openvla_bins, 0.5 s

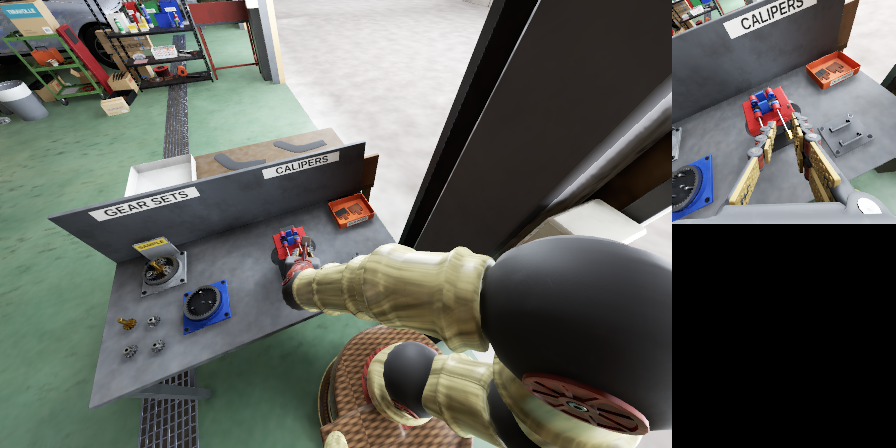R -110 96 757, -13 -16 98, 99 8 15, 26. Camera 931, 0 -62 -79

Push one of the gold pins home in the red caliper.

141 156 126 158 110 68 50
